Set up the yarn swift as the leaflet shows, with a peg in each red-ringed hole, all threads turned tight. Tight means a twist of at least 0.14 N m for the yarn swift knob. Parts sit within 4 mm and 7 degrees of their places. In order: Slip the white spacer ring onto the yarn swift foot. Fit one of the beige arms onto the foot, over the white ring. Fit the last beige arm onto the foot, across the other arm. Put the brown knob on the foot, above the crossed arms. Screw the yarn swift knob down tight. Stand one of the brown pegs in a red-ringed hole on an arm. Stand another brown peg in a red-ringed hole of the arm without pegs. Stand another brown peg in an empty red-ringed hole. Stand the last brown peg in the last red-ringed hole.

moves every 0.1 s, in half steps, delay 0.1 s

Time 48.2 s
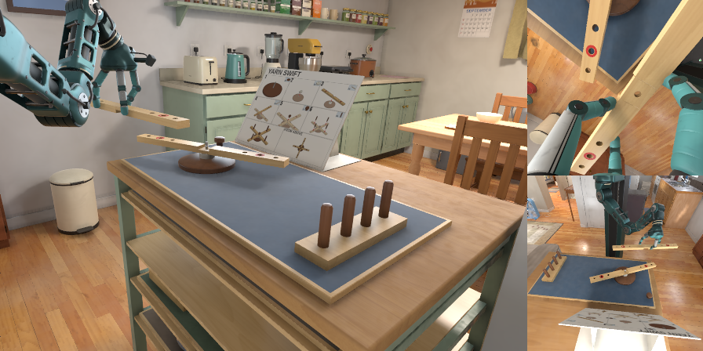C519 R400540499502600503439503420095t500494650i569540651m431540651e395531438

B499502576
B499502572
B499502567
R502498499 B498502562
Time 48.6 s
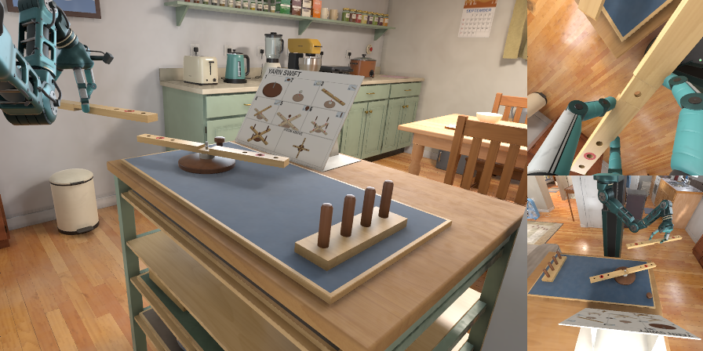C519 R370540500501600503458503409095t500494650i569540651m431540651e377531440

B498502557
B498502552
B499502546
R502498499 B499502538
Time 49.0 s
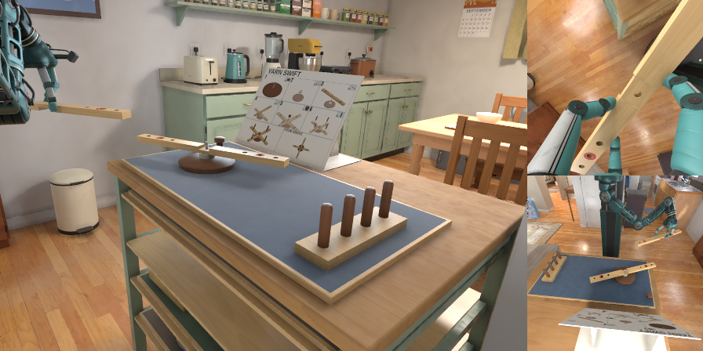C519 R348540497501600503473503404095t500494650i569540651m431540651e364531438

B499502532
R504498500 B499502525
B499502518
B499502510
